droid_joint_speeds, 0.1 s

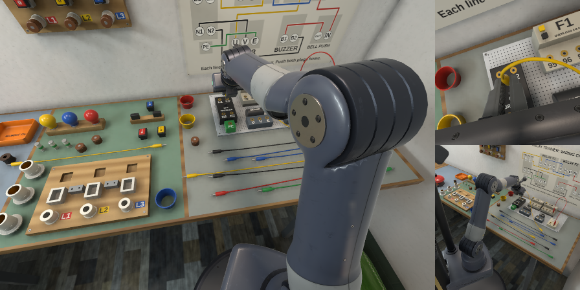R joints -36 34 71 -8 40 12, 577 349 102, 51 27 -81, 46 -89 0, 10. Torso joints 327. Base. Head 20 52. Camera 12 180 545, 58 21 -79, 34 -94 0

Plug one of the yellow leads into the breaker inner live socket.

[0.12, 0.15, -0.06, 0.34, -0.26, -0.50, 1.00, 0.000, 0.000, 0.000, 0.00, 0.00, 0.00]
